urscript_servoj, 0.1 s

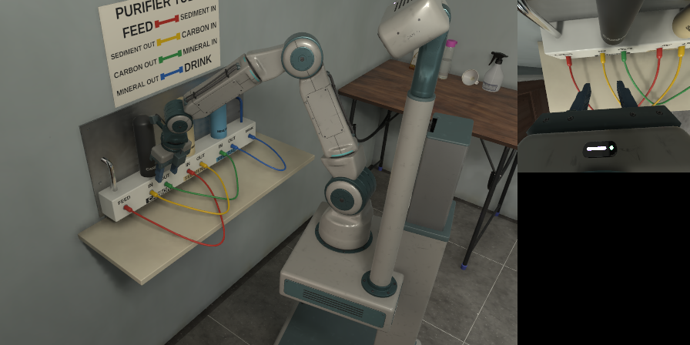R joints 6 20 28 107 -31 42 54, 575 119 168, 33 -8 -94, -24 -97 0, 48. Torso joints 428. Base. Camera -137 1039 928, 34 -76 -55, -91 -42 1
servoj([0.1011, 0.3525, 0.4911, 1.8633, -0.5338, 0.7406, 0.9426])
rq_move(143)
set_torso([0.428])
set_base([0.000, 0.000, 0.0000])

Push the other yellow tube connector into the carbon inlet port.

servoj([0.1334, 0.3492, 0.5349, 1.8664, -0.5469, 0.7541, 0.9559])
set_base([0.000, 0.000, -0.0002])
